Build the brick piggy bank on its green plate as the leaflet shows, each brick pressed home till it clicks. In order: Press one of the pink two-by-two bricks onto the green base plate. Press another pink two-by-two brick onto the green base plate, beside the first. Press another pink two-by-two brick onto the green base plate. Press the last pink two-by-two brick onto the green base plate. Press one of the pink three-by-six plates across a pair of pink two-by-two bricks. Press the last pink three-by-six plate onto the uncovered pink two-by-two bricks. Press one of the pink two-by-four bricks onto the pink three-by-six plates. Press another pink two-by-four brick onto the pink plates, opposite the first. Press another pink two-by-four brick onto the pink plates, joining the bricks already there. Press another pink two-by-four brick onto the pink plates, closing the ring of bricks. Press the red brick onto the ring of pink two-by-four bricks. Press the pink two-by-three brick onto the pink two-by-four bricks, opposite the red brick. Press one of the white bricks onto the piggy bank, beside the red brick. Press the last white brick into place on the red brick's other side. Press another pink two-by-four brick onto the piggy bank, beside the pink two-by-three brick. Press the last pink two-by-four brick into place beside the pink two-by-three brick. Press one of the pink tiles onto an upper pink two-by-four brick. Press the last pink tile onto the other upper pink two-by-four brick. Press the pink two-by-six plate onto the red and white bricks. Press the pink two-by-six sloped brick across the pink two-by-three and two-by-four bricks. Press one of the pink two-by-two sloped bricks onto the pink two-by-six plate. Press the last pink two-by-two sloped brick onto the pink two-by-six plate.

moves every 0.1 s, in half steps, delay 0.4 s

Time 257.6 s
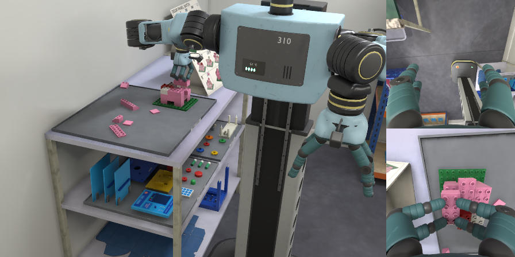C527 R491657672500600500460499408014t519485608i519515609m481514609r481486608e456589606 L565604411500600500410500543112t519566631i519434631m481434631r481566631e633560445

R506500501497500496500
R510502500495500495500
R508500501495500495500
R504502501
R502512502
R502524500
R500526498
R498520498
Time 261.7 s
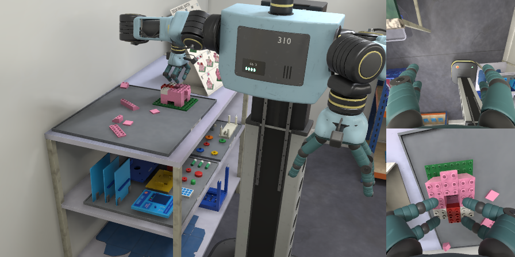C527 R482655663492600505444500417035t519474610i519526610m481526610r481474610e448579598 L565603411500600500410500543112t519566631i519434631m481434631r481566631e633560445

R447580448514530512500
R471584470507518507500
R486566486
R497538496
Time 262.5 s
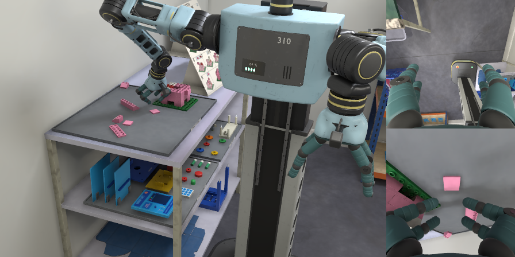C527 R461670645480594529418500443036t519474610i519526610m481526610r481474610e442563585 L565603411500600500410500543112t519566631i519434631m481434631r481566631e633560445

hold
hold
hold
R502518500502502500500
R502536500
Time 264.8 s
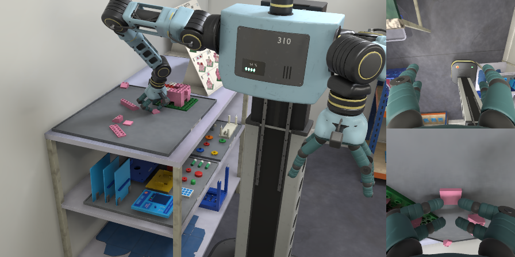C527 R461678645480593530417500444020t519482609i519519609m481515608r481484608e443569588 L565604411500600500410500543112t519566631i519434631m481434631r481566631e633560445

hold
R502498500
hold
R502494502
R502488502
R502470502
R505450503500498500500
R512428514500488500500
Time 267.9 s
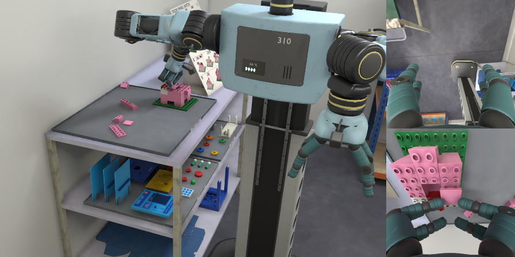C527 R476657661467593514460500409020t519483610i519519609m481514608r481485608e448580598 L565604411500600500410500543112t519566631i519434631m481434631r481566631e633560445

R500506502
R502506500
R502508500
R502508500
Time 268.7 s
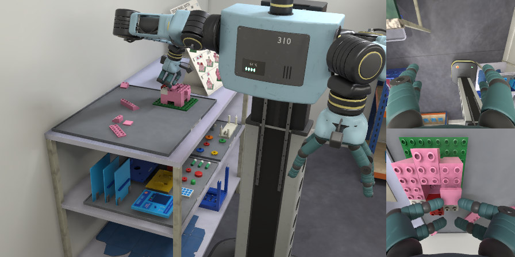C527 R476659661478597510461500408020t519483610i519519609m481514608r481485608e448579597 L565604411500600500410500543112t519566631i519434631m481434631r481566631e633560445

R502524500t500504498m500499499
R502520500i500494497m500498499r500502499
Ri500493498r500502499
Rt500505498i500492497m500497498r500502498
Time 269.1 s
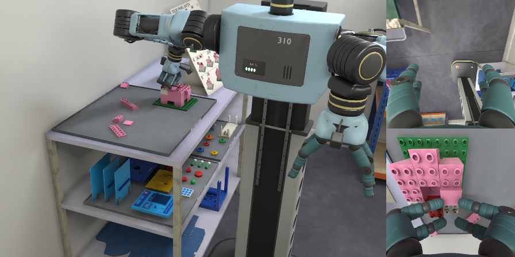C527 R476660661478597510461500408020t519483609i519519609m481514608r481485608e448580597 L565604410500600500410500543112t519566631i519434631m481434631r481566631e633560445

hold
hold
R500508500t500503499i500496499m500500501r500501500
R500500502500500500500t500500501i500500501m500501501r500499501
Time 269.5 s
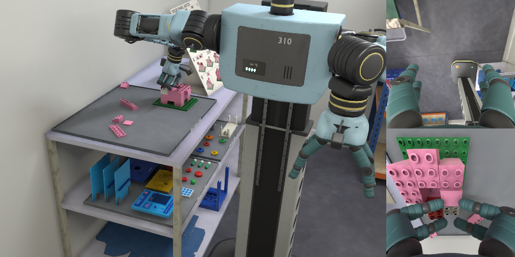C527 R476661661479597510461501408020t519483608i519519608m481512607r481487606e448580597 L565604410500600500410500543112t519566631i519434631m481434631r481566631e633560445

R500494502t500498500i500502500m500504501r500497501
R500488502t500495500i500504500m500506500r500495501
R500476502t500492501i500507503m500512502r500489502
R502466500500498502500t500493502i500505502m500511503r500489503
R499464494500490502500m500509503r500491503
R492470485500476502500
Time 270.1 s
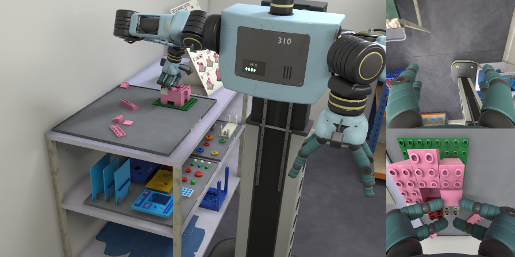C527 R476661661479597510461501408021t519483608i519520608m481512606r481487606e448580597 L565604411500600500410500543112t519566631i519434631m481434631r481566631e633560445

R479478469500454500500
R468486454500430500500
R462492439498408500500m500501501
R458498430498392500500
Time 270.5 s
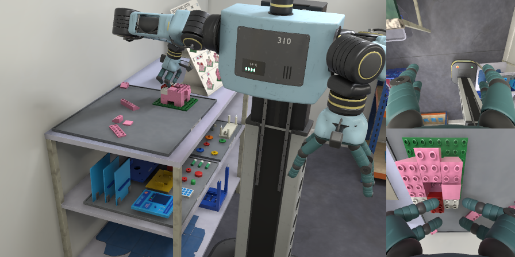C527 R476657661478597510462501407034t519475610i519525610m481523609r481477609e447578596 L565604411500600500410500543112t519566631i519434631m481434631r481566631e633560445

R457500424498384500500
R457500424498382500500
R462498425498382500500
R464498427498382500500e493450467
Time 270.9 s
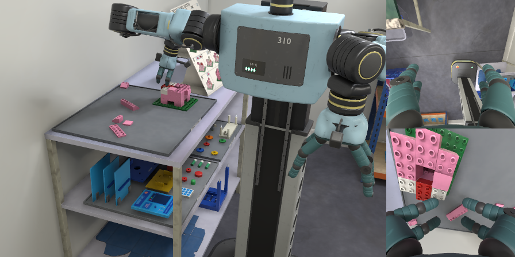C527 R471654654476597502497501400035t519474610i519525610m481525610r481475610e445574593 L565604411500600500410500543112t519566631i519434631m481434631r481566631e633560445

R468500428498382500500e494448464
R469500432498380498500e496450462
R472498438500380498500e495456456
R472500440500380498500
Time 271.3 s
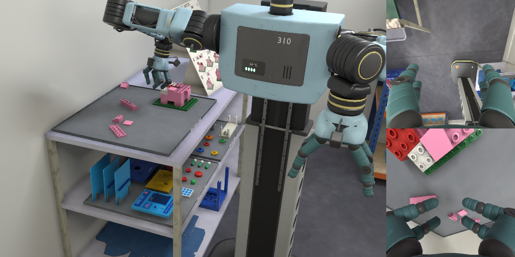C527 R463654639482597485568501427035t519474610i519525610m481526610r481475610e442565585 L565604411500600500410500543112t519566631i519434631m481434631r481566631e633560445

R473506444498382500500
R471516448498382500500
R470530450498382500500
R466542455500384500500
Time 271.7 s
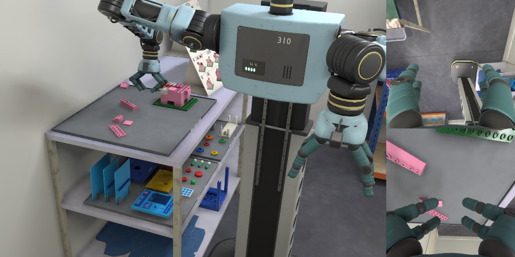C527 R458654628495597477598500481035t519474610i519525610m481526610r481475610e442558580 L565604411500600500410500543112t519566631i519434631m481434631r481566631e633560445

R465550459500388500500e498494476
R466554463500396500500e495504483
R473556472500416500500e494512491
R480552479500440500500
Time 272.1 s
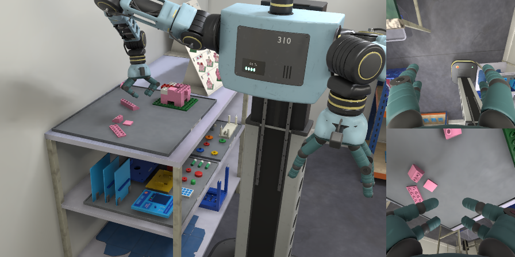C527 R453656619512597479587500549035t519474610i519525610m481526610r481475610e442552573 L565604411500600500410500543112t519566631i519434631m481434631r481566631e633560445

R490542489500466502500
R495528495500484502500
R500516500
hold
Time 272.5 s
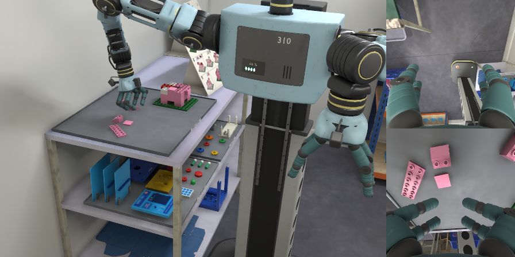C527 R447665612522597490541500591035t519474610i519525610m481526610r481475610e441552571 L565603411500600500410500543112t519566631i519434631m481434631r481566631e633560445

hold
hold
hold
hold
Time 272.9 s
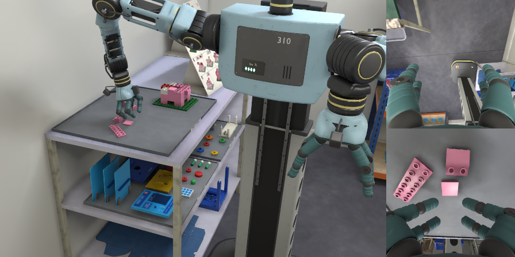C527 R446672611524597494526500597035t519474610i519525610m481526610r481475610e440555572 L565603411500600500410500543112t519566631i519434631m481434631r481566631e633560445

hold
R504508497
R503516495500502500500
R503528495
R504536499
R502534502
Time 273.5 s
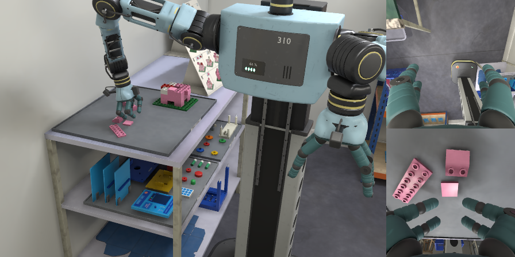C527 R446672611523597494526500596035t519474610i519525610m481526610r481475610e440555572 L565604411500600500410500543112t519566631i519434631m481434631r481566631e633560445

R502528502
R502516500
hold
Ri500501501
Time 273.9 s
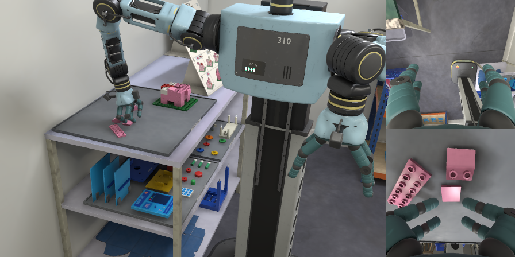C527 R446677610524597493527500596035t519474610i519525610m481526610r481475610e440558574 L565604411500600500410500543112t519566631i519434631m481434631r481566631e633560445

Rt500499501
hold
Rt500505500i500495500m500496499r500505500
R502498502t500511500i500489500m500489499r500511500
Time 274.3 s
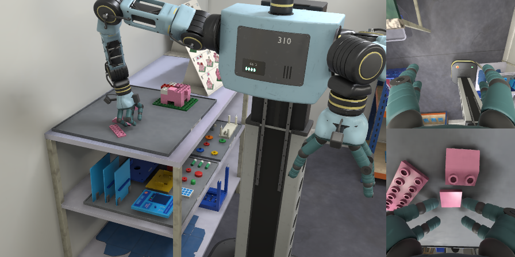C527 R446679610523597494527500596034t519475609i519525610m481526610r481475610e440560576 L565604411500600500410500543112t519566631i519434631m481434631r481566631e633560445

R500496502500502498500
R500494502t500501499i500497499m500494499r500506499
Rt500502498i500498498m500499499r500501499
Rt500503498i500496497m500498498r500502498
Rt500504498i500495497m500497497r500503497
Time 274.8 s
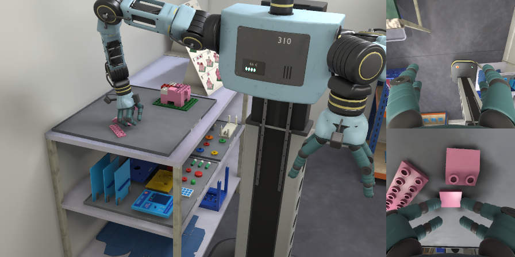C527 R446679610523597494527500596024t519480610i519521610m481520610r481481610e440560576 L565604411500600500410500543112t519566631i519434631m481434631r481566631e633560445

R502498502t500504498i500495497m500496497r500504497
Rt500504498i500494497m500496498r500504498
Rt500505498i500493497
Rt500504498i500495497m500499500r500501500
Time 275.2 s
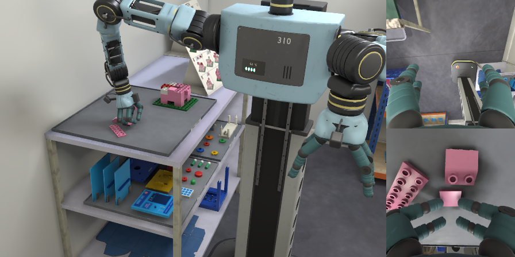C527 R446679610524597493528500596020t519482609i519518609m481516608r481485608e440560576 L565604411500600500410500543112t519566631i519434631m481434631r481566631e633560445

Rt500503499i500496498m500502501r500498501
hold
hold
R502496502t500502499
R502494502
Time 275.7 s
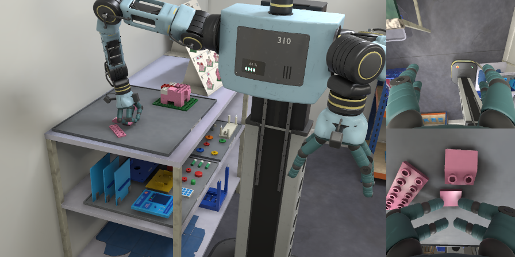C527 R446679610524597493528500596020t519483609i519519609m481513606r481488606e440560575 L565604411500600500410500543112t519566631i519434631m481434631r481566631e633560445

R502486502
R510470511500508500500
R520450521500520500500
R540428544498540500500e505476493
R556412568498560500500t500503498e504486501
R574406591500580500500i500495498m500499500r500501500e503504518
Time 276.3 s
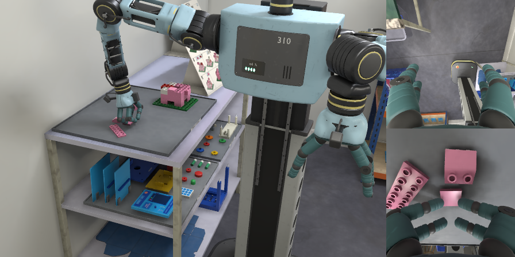C527 R446678610524597493528500596020t519483609i519519609m481514607r481487607e440559575 L565604411500600500410500543112t519566631i519434631m481434631r481566631e633560445

R582412608500594500500t500504498i500494497m500498499r500502499e502528540
R588440617500602500500
R587468622500604500500t500504498i500492496m500498499r500502499
R587488626500604498500t500505497m500498499r500502499
